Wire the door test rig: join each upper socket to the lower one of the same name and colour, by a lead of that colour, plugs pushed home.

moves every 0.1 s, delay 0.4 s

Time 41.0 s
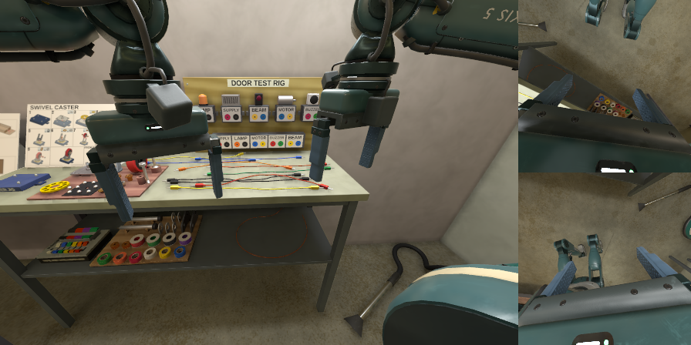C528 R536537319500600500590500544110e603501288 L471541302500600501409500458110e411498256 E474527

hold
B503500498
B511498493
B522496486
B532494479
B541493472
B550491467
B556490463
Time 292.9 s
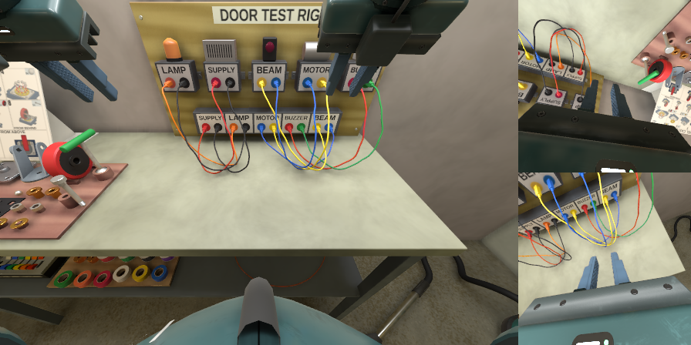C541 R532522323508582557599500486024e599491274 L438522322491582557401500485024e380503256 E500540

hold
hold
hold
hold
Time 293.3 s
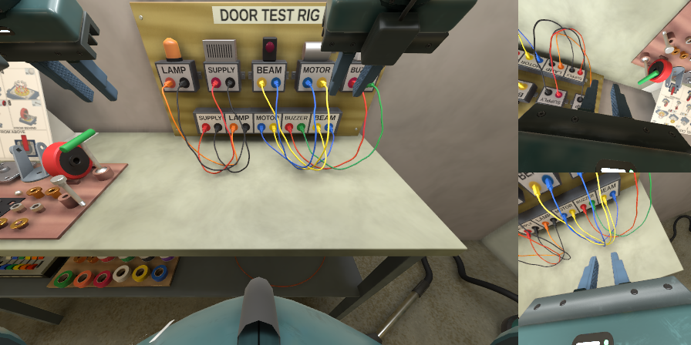C541 R533522322508582557599500486024e600491273 L438522322491582557401500485024e380503256 E500540

hold
hold
hold
hold
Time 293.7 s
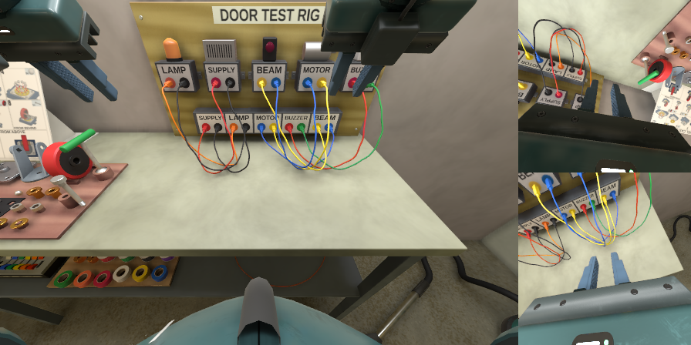C541 R533522323508582557599500486024e600491273 L438522322491582557401500485024e380503256 E500540

done
